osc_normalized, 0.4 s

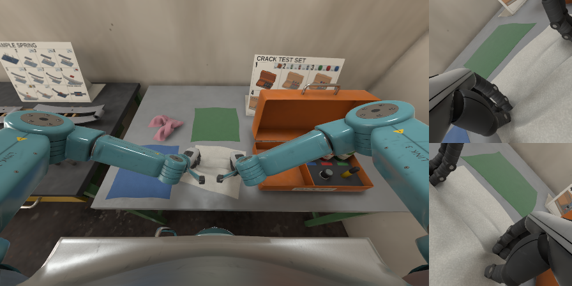R 390 -82 835, -5 0 -100, 100 2 -5, 21, tips 15 29 125, 20 65 125, 4 65 125. L 415 85 834, 6 -2 -100, -98 19 -6, 0, tips 16 -46 122, 25 -54 124, 4 -54 124. Base. Head 0 54. Camera 125 0 1399, 58 0 -81, 0 -100 0

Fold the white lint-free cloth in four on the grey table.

[-0.001, 0.000, 0.000, -0.001, -0.150, 0.011, 0.40, 0.000, 0.000, 0.000, 0.007, -0.003, 0.000, -0.006, 0.003, 0.001, 0.000, 0.000, 0.000, 0.000, 0.000, 0.000, 1.00, 0.000, 0.000, 0.000, 0.000, 0.000, 0.000, 0.000, 0.000, 0.000, 0.000, 0.000, 0.000, 0.000, 0.000]
